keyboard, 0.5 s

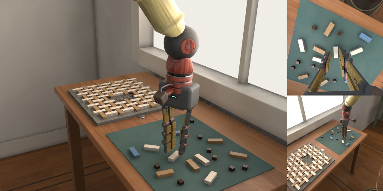R 85 427 699, -1 100 0, -82 -1 58, 25. Camera 469, 0 38 93, 100 0 0

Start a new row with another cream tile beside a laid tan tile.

> f2 s1
